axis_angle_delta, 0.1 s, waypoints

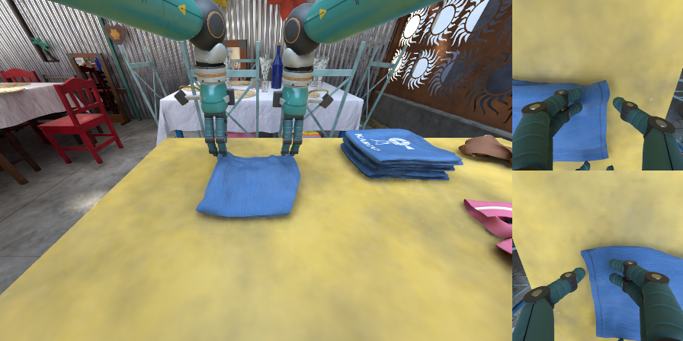R 605 -82 853, 7 1 -100, -100 1 -7, 34, tips 0 -27 145, 12 24 146, -12 25 146. L 597 89 860, 7 0 -100, 100 -1 7, 44, tips 0 31 145, 12 -30 147, -12 -30 147. Base. Head 0 35. Camera 196 0 1057, 82 0 -57, 0 -100 0

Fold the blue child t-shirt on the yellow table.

right position: 0.0 -0.2 -0.6; rotation: -0.10 -0.16 -0.98 0.5; gripper: 3.4; thumb: 0.0 0.0 0.0; index: 0.0 0.0 0.0; middle: 0.0 0.0 0.0
left position: 0.0 -0.2 -0.6; gripper: 4.4; thumb: 0.0 0.0 0.0; index: 0.0 0.0 0.0; middle: 0.0 0.0 0.0
base: 0.0 0.0 0.0
head: -0.3 -0.3
